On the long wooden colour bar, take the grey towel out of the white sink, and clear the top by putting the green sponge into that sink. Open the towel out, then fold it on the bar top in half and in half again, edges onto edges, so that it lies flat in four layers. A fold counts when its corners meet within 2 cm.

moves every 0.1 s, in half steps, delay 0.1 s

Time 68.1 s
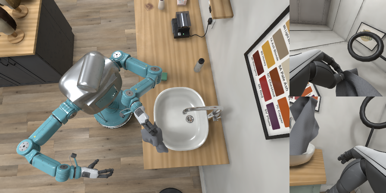C572 R429781235550581532582468453096t515488623i521606624m504606625e321767259 L501722275560543432478590538000t519452621i521439623m504455625e504762368

R500456500500500500500e501440504 L501456499e482480492
R501460499e501442504 L503460497e482480492
R500458497e503444503 L501458499500500500500e479482489
R501460499e503448503 L501462499e480486486
R501468499500500500500e501456501 L503472497e480492486
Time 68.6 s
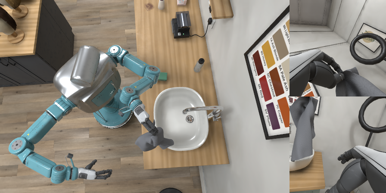C572 R429769235549581533583468453096t515488623i521606624m504606625e321751261 L501710275560543432478590538000t519452621i521439623m504455625e500756366

R503484497501500501500e503472500 L504484496500500500500e481506485
L503494497e485514484
hold
hold
L499498501500500500500
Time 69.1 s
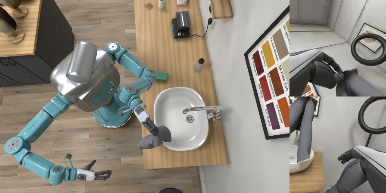C572 R430766235549581533583469453096t515488623i521606624m504606625e322745261 L502706274559544432478590539000t519452621i521439623m504455625e496758363

hold
hold
hold
hold
hold
